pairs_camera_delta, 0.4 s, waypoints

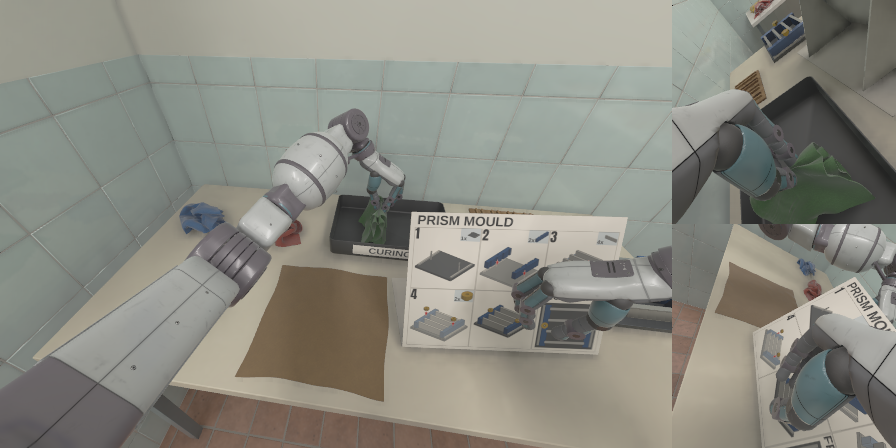R 363 173 457, -1 77 64, -85 -34 40, 24, tips 22 36 153, 30 80 154, 6 81 154. L 144 -57 804, 0 75 67, -99 -9 11, 0, tips 21 -41 154, 35 -60 154, 6 -64 155. Base. Head 6 40. Camera 588, 0 -77 -64

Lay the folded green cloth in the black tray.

R: position x=+0 y=+0 z=+0 grip=-1 thumb thumb_x=+0 thumb_y=+0 thumb_z=+0 middle middle_x=+0 middle_y=+0 middle_z=+0 | L: position x=+98 y=+49 z=+26 rotation rx=-1.9 ry=-0.1 rz=+0.1 grip=-1 thumb thumb_x=+4 thumb_y=-31 thumb_z=-11 index index_x=-6 index_y=+16 index_z=-8 middle middle_x=+1 middle_y=+9 middle_z=-5 | base forward=+0 left=+0 turn_left=+0.0
